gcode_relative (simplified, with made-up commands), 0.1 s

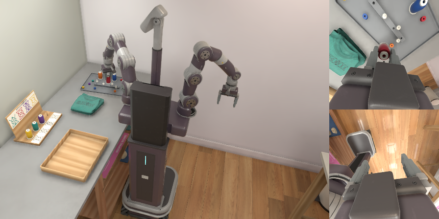R 170 -427 280, 0 0 -100, 0 -100 0, 94. L 381 491 154, 16 14 -98, 66 -75 1, 34. Base. Camera -1285 -294 1316, 76 14 -63, 24 -97 7

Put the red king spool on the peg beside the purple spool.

T2 G91 G1 X-17.4 Y15.3 Z-0.2 A0.2 B0.0 C2.7 S28.4
